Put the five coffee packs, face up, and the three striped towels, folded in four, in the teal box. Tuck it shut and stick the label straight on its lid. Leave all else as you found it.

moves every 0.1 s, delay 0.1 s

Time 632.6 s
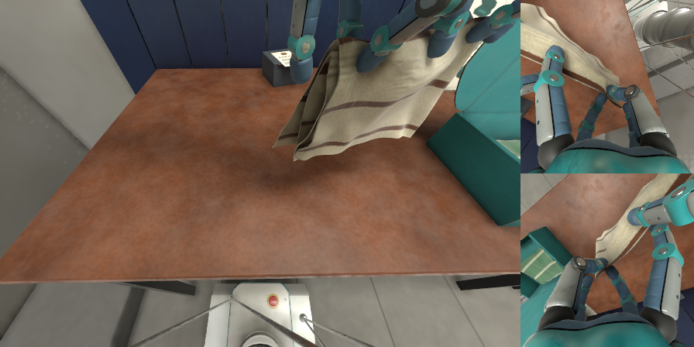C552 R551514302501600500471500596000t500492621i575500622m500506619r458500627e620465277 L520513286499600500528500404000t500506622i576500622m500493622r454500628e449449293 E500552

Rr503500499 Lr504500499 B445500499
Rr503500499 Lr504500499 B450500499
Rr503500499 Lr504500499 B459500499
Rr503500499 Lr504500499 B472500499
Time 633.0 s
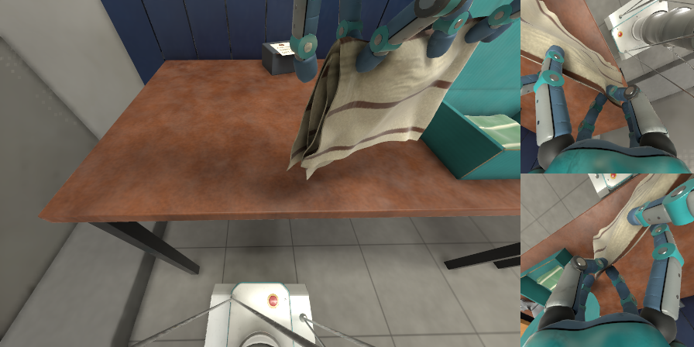C552 R551514302501600500471500596000t500492621i575500622m500506619r462500626e620465279 L520513286499600500528500404000t500506622i576500622m500493622r458500627e449449295 E500552

Rr503500499 Lr504500499 B487500499
Rr503500499 Lr504500499 B496500496
Rr503500499 Lr503500499 B499500489
Rr502500499 Lr503500499 B501500481
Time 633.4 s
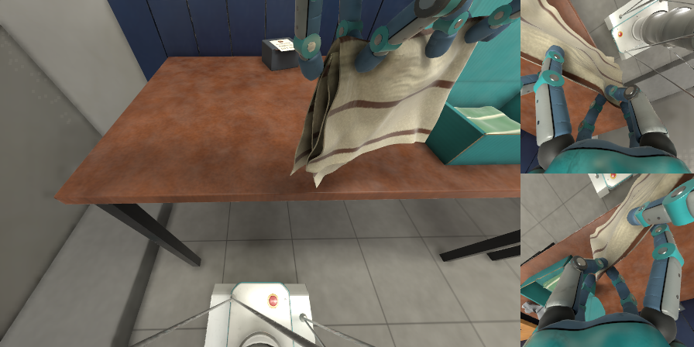C553 R551514302501600500471500596000t500492621i575500622m500506619r465500624e621465278 L520513286499600499528500404000t500506622i576500622m500493622r463500625e450449296 E500552

Lr503500499 B501499475
Lr503500499 B501498469
Lr502500499 B501497461
R501499500 B501496454
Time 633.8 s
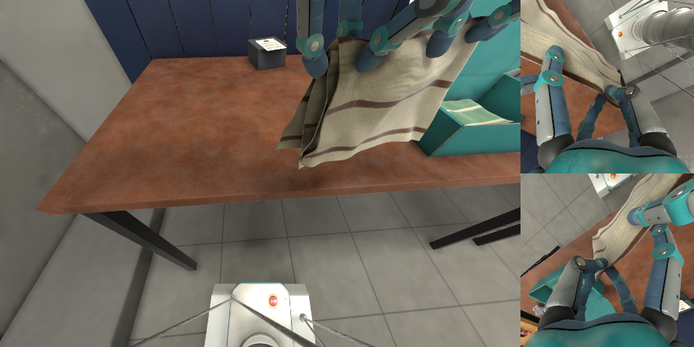C552 R551514302501600500471500596000t500492621i575500622m500506619r467500624e621465278 L520513286500600500528500404000t500506622i576500622m500493622r466500624e451449297 E500552

R501499499 L501499499r501500499 B500495449
B500493445
B500491439
B501489433
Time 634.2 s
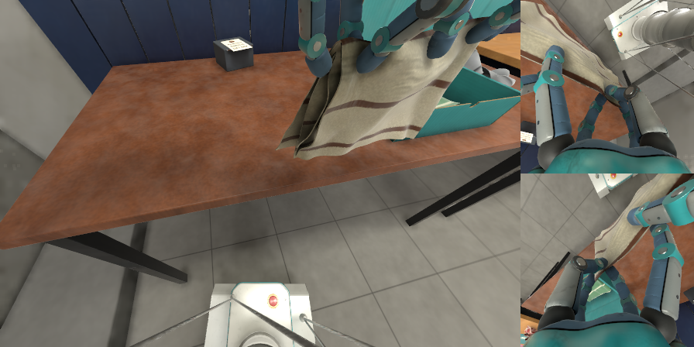C552 R552514302501600500471500596001t500492621i575500622m500506619r467500624e622465277 L520513286499600500528500404000t500506622i576500622m500493622r467500623e451449298 E500552

R501499500 B501487430
B502484428
B502482426
B503479423
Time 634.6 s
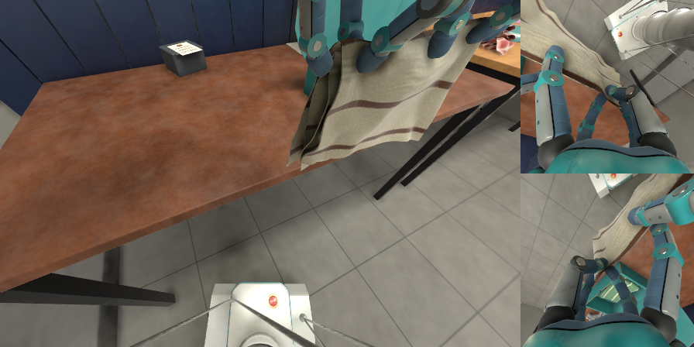C552 R552514302501600500471500596001t500492621i575500622m500506619r467500624e622465277 L520513286499600500528500404000t500506622i576500622m500493622r467500623e452449298 E500552

B504477421
R501499499 L501499500 B504474426
B504471432
B504468432
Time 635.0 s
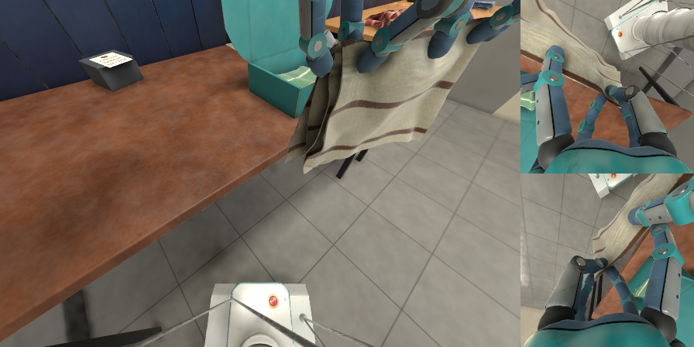C552 R552514302500600500471500596000t500492621i575500622m500506619r467500624e622465276 L520513286499600500528500404000t500506622i576500622m500493622r467500623e452449298 E500552

B504466435
L501499500 B503463442
B503460447
B503458450
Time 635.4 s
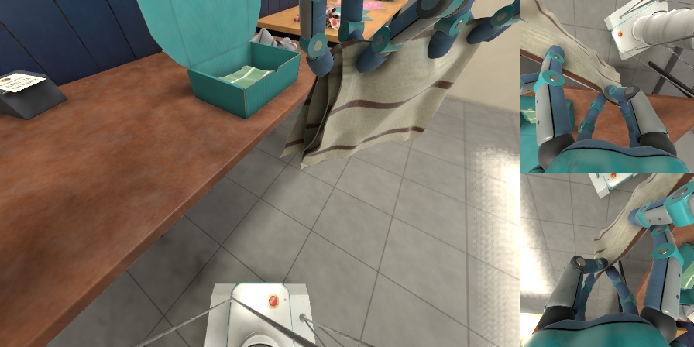C552 R552514302500600500471500596000t500492621i575500622m500506619r467500624e622465277 L520513286499600500528500404000t500506622i576500622m500493622r467500623e452449298 E500552

B502455454
R501499501 B501453459
B501451465
B500449471
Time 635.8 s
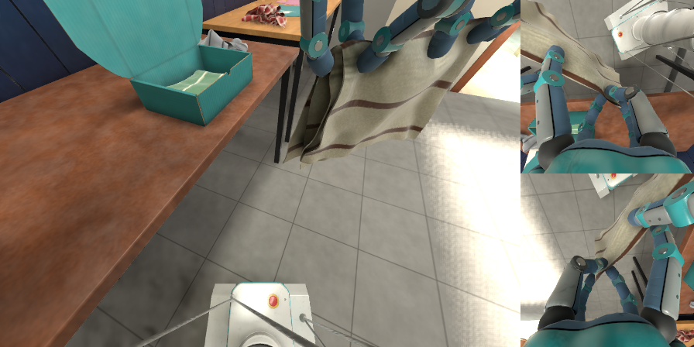C552 R552514302500600500471500596000t500492621i575500622m500506619r467500624e622465278 L521513286499600500528500404000t500506622i576500622m500493622r467500623e451449297 E500552

B500447476
B499445478
B499444488
B498442492
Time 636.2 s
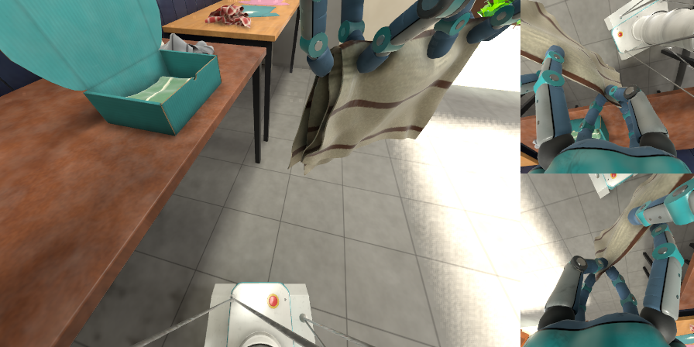C552 R552514302500600500471500596000t500492621i575500622m500506619r467500624e621465278 L520513286499600500528500404000t500506622i576500622m500493622r467500623e450449297 E500552

B497441498
B496441503
B497441503
R499498498 B502441507
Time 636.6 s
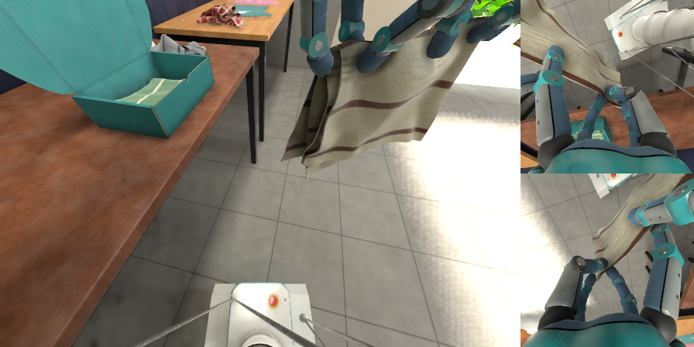C552 R552514302500600500471500596000t500492621i575500622m500506619r467500624e621465278 L520513286499600499528500404000t500506622i576500622m500493622r467500623e451449297 E500552

B511441528
R499500503 L499500503500499500500 B518442549
R498500504 B524443566
R499499500500499500500 B530445578
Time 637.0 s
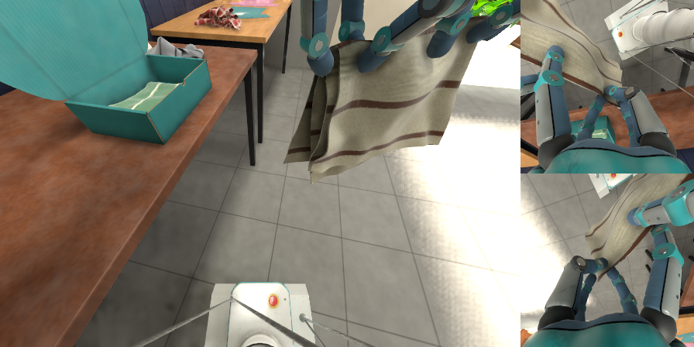C552 R552514302500600500471500596000t500492621i575500622m500506619r467500624e619465284 L520514286499600500529500404000t500506622i576500622m500493622r467500623e448449297 E500552

R500499500 L500498499 B535449586
L499499501 B540452594
R498499501 B544455602
B548459605
